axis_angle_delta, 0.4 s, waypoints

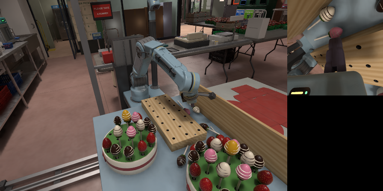R 591 117 102, -31 40 -86, 82 -34 -46, 0. Base. Camera 1153 -314 556, -83 26 -50, 34 94 -7

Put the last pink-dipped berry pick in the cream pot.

position: -1.7 -0.7 0.1; rotation: -0.47 0.17 -0.87 27.1; gripper: 0.0
base: 0.0 0.0 0.0
